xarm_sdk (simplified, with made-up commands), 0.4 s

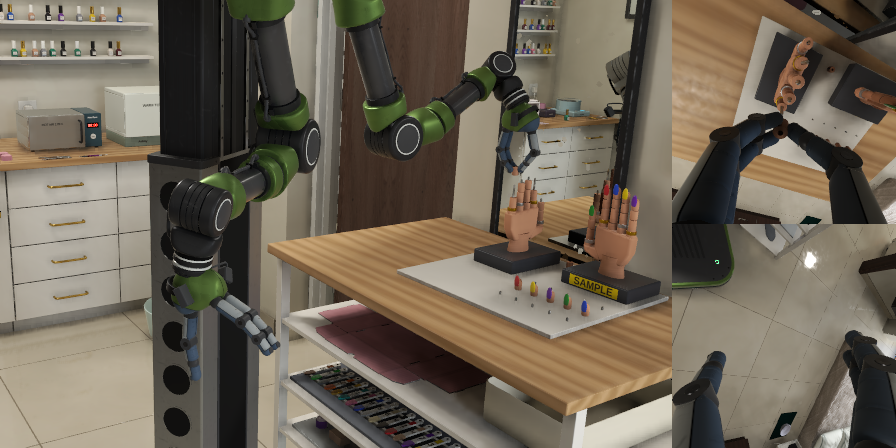R 142 -371 102, 50 0 -87, 87 0 50, 126, tips 0 -75 146, 12 74 147, -12 74 147. L 386 591 261, 2 -1 -100, 97 -24 2, 4, tips 0 11 145, 12 -10 147, -12 -12 146. Base. Camera 708 -1375 637, -36 89 -27, 92 38 4
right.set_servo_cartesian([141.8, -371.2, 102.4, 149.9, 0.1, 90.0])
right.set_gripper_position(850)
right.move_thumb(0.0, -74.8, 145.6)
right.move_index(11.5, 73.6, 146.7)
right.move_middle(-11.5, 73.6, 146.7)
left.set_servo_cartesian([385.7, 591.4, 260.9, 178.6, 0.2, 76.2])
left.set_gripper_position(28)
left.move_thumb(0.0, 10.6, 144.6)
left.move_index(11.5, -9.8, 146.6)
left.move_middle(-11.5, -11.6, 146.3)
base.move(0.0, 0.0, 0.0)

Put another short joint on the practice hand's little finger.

right.set_servo_cartesian([141.6, -371.1, 102.5, 149.9, 0.1, 90.0])
left.set_servo_cartesian([387.4, 592.7, 236.7, 181.7, 0.5, 76.2])
left.set_gripper_position(0)
left.move_thumb(0.0, -3.6, 138.3)
left.move_index(11.5, 2.9, 140.7)
left.move_middle(-11.5, 0.2, 141.6)
